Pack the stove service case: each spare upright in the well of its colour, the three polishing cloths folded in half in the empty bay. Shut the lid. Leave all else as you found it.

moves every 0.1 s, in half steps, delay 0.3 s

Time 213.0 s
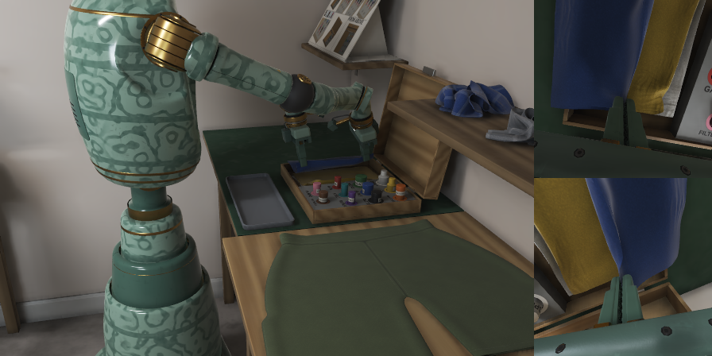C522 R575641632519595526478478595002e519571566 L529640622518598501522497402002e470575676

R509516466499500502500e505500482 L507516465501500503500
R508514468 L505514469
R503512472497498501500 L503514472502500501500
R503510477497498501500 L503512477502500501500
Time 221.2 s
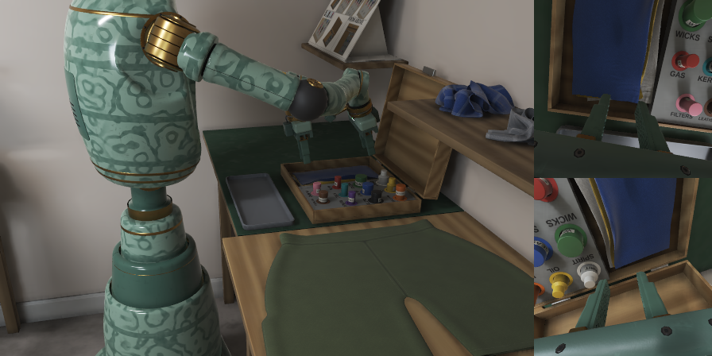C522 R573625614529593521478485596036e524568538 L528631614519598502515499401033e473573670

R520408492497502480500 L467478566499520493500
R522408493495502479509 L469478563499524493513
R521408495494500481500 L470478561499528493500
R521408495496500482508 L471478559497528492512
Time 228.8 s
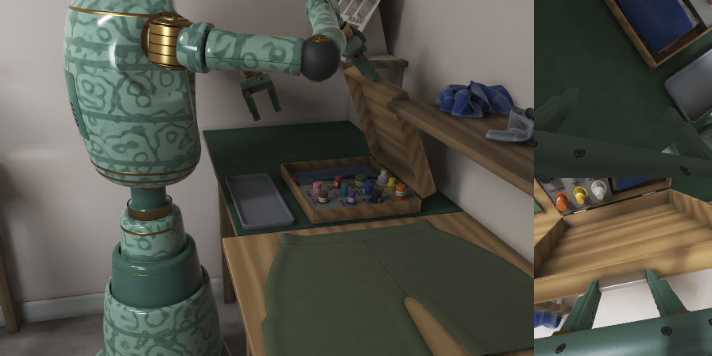C522 R571571608563577513478501598060e529544530 L502613666535591476444500417110e425563724

R502504496
R500504496
R495508497
R488510498
R480514496
R478516495498500504500
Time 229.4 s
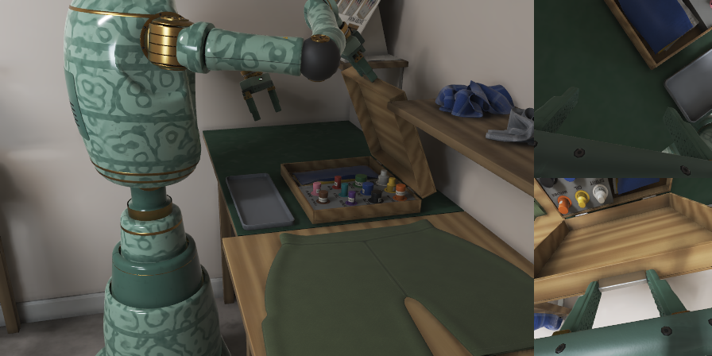C522 R570571607562577513478501598060e529544529 L502613666535591476444500417110e425563724

R473518495
R471518494500500504500
R470520493500498504500
R467524494
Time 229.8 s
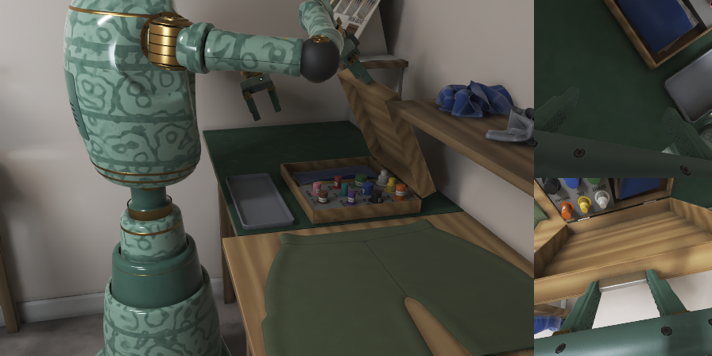C522 R567573607562577512478502598060e529544528 L502613666535591476444500417110e425563724

R463528492498500504500
R462530491499500506500
R462530491
R462532491497498505500
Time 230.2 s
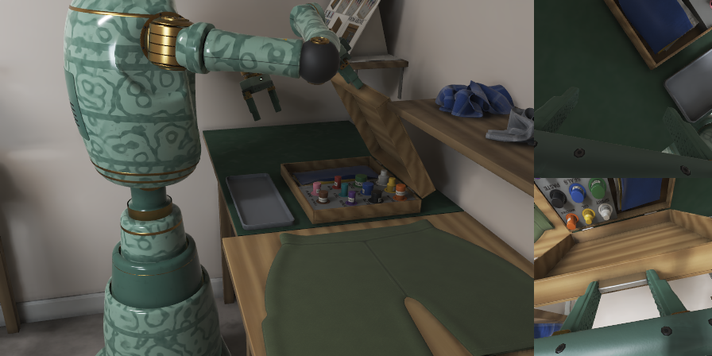C522 R560576605561578513478501598060e528545527 L502613666535591476444500417110e425563724

R459534492
R459536492500500504500
R457538491499500506500
R460538490
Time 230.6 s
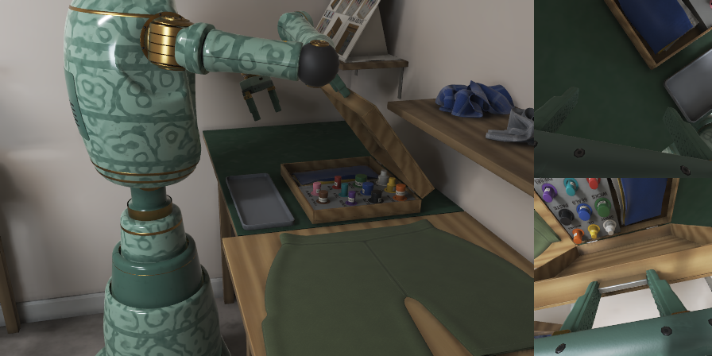C522 R552581603559580512478501598060e528546525 L502613666535591476444500417110e425563724

R460540490498498504500
R462540491498498504500
R462542491499500506500
R463542492
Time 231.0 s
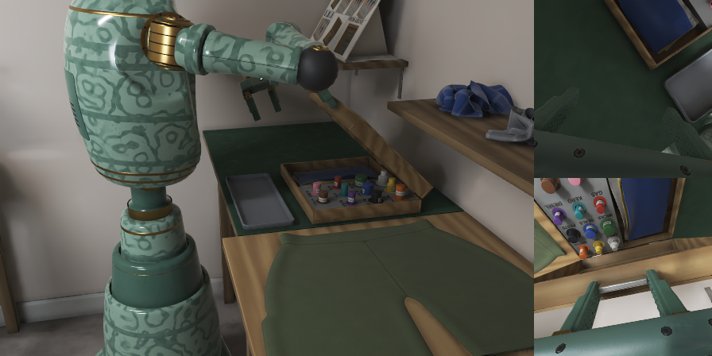C522 R543589601557581512478501598060e527549524 L502613666535591476444500417110e425563724

R463544492498498504500
R465544493498498504500
R468542492500500504500
R470542493500500504500
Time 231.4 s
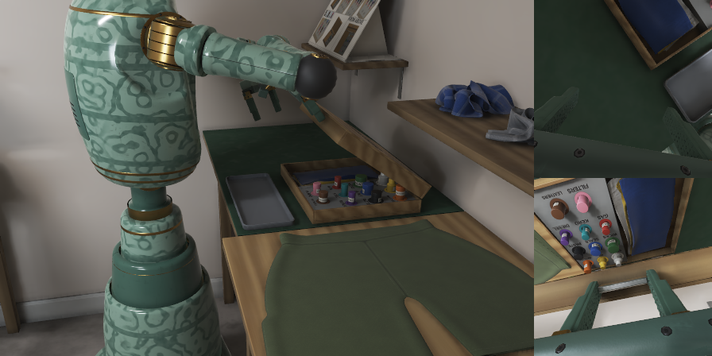C522 R534599599555583511478501598060e526554524 L502613666535591476444500417110e425563724

R471542494
R472542492498498504500
R476540494497498505500
R478540495
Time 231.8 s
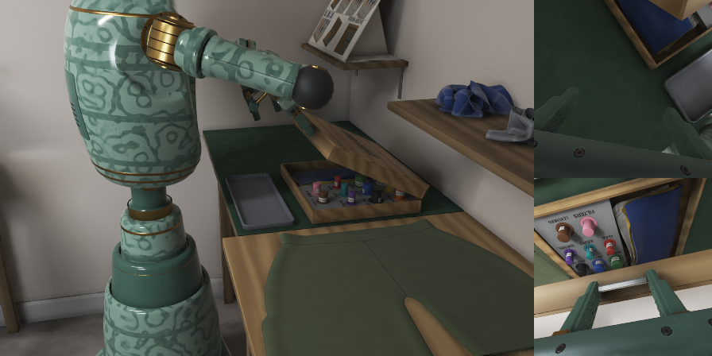C522 R529607598553584511478501598060e525559524 L502613666535591476444500417110e425563724

R480538496500500504500
R482536495
R484534496
R484532496498500504500
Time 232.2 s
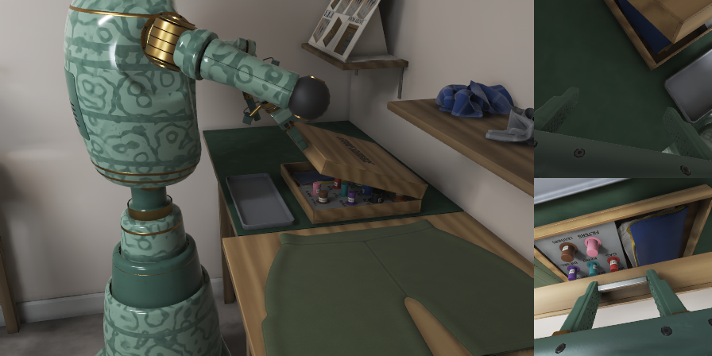C522 R524616597551585510478502598060e523564524 L502613666535591476444500417110e425563724

R487526495
R488524496498498504500
R490522497
R492516498
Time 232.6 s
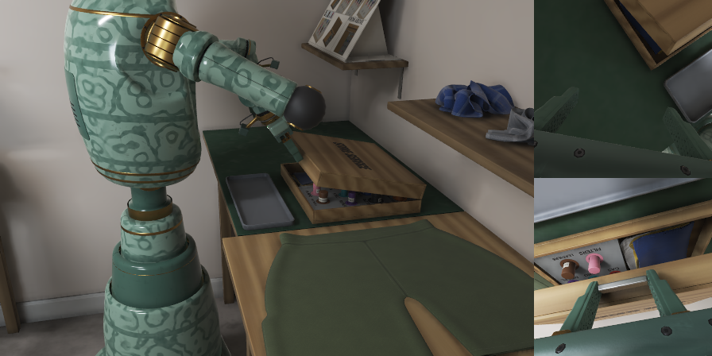C522 R521624596550586510478501598060e521569524 L502613666535591476444500417110e425563724

R494508499
hold
R496498498501500503500
hold
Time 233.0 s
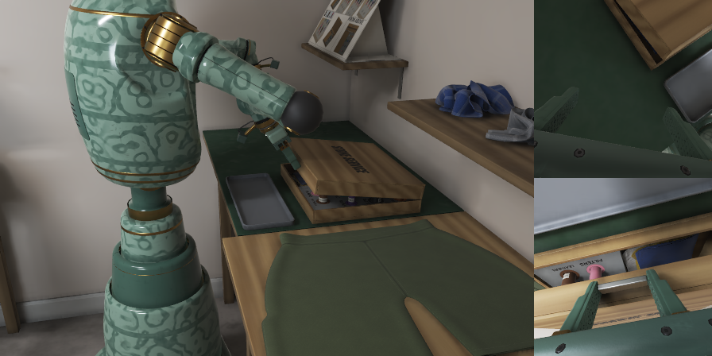C522 R520629596549586510478501597060e520571524 L502613666535591476444500417110e425563724

hold
R496498498
R496502498
R494506499
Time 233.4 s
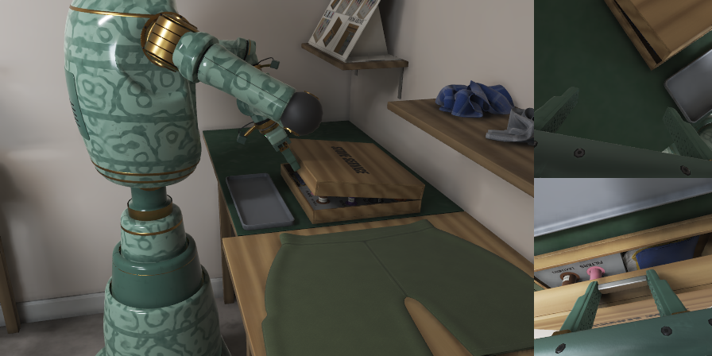C522 R519630596549587510478501598060e520572524 L502613666535591476444500417110e425563724

R494508499
R494510499
R494510499499500502500
R494508499
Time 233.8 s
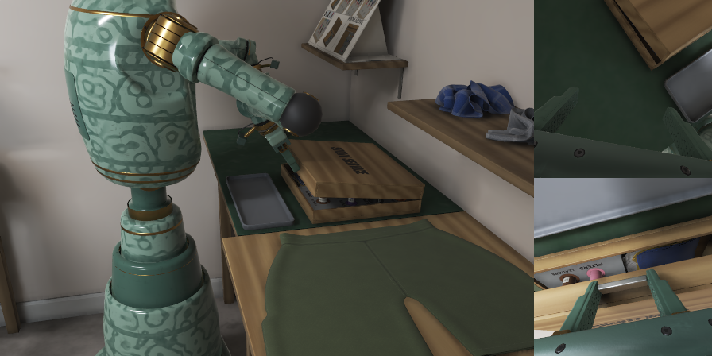C522 R519631596549587510478501598060e520572524 L502613666535591476444500417110e425563724

R494508499498498504500
R494510499
R495510497
R496508498
